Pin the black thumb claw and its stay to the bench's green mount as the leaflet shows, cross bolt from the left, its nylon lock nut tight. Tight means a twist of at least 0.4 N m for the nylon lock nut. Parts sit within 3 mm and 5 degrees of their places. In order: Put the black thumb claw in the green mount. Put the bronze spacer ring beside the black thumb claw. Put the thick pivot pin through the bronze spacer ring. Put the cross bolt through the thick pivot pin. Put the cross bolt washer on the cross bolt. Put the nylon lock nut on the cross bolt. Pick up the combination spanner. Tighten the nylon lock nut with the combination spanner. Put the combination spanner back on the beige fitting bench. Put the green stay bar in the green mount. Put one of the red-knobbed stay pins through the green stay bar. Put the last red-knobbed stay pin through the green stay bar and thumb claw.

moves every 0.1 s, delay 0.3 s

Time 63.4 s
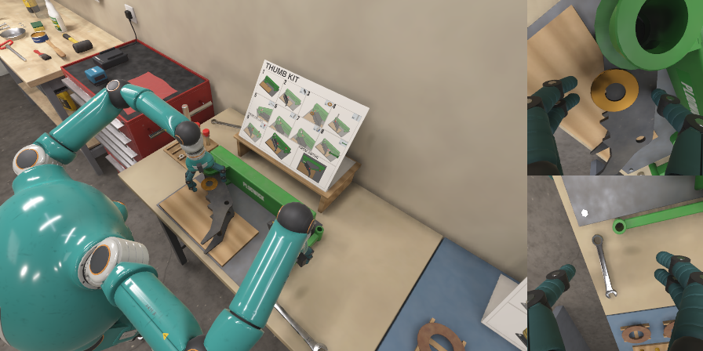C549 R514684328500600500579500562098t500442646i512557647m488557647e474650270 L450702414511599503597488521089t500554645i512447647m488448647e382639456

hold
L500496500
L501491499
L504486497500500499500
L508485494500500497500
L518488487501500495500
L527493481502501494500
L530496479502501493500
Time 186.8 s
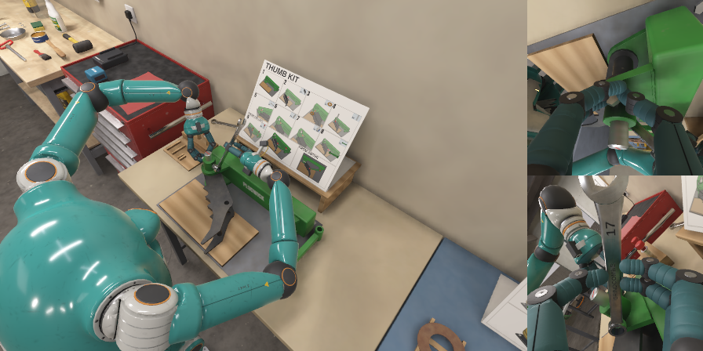C549 R469678438430502571551572548011t500484630i512513630m488513630e508688322 L443695439515588455590507544000t500510645i512505641m488485646e361639451

R499500501499500501500
R499500501
R499500501
hold
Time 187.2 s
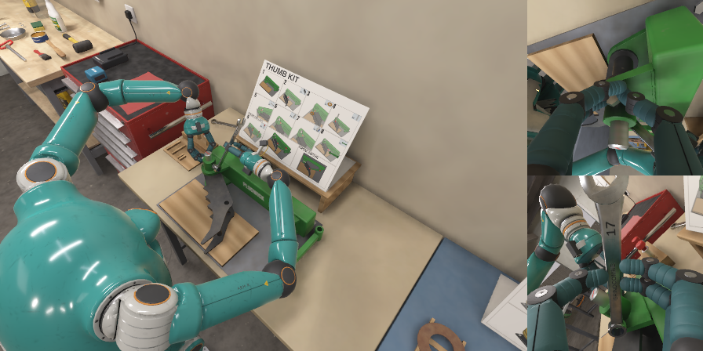C549 R469678438429502571550572548011t500484630i512513630m488512630e508688323 L443695439515588455590507544000t500510645i512505641m488485646e361639451

hold
R499499500
hold
R499500500
hold
L500500499500500499500
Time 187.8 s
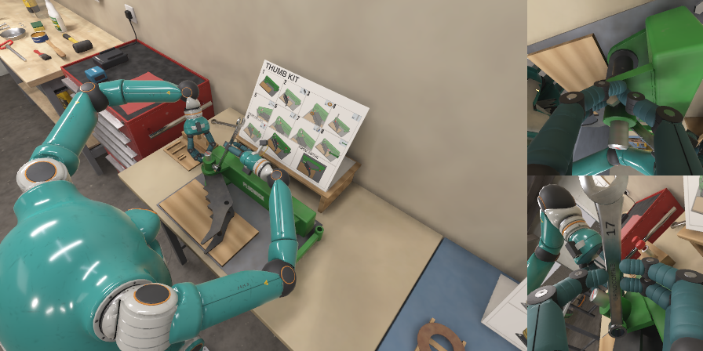C549 R468678439429502571550572548011t500484630i512513630m488513630e508688323 L443695439515588455590507544000t500510645i512505641m488485646e361639451

L500500499502500498500
L499499499504500496500
R500500499t500510494i500493497m500493497 L499499498505500494500
L499500499505500495500
L499500499501500499500
R500500499 L500500500496500504500
